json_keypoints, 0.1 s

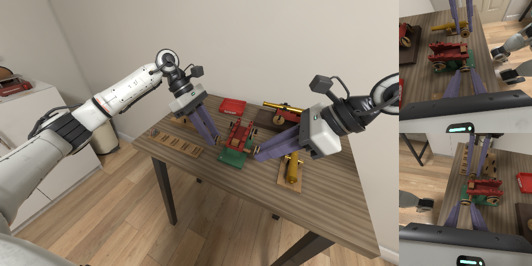R 492 -13 78, 7 60 -80, 99 -11 0, 30. L 525 135 56, -7 -60 -80, -99 11 1, 30. Base. Head 22 39. Camera 149 32 389, 72 29 -63, 37 -93 0
{"right": {"points": [484.3, -85.4, 173.3, 467.4, -10.3, 77.8, 517.5, -16.1, 77.7]}, "left": {"points": [533.4, 206.9, 151.6, 499.8, 138.0, 55.9, 549.9, 132.4, 55.6]}, "base": [0.0, 0.0, 0.000], "head": [0.384, 0.682]}

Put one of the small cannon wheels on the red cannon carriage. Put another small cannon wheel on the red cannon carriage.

{"right": {"points": [497.5, -85.8, 153.2, 496.0, -13.1, 57.3, 515.9, -15.4, 57.3]}, "left": {"points": [533.4, 207.9, 150.5, 514.8, 137.1, 54.9, 534.7, 134.9, 54.7]}, "head": [0.385, 0.682]}
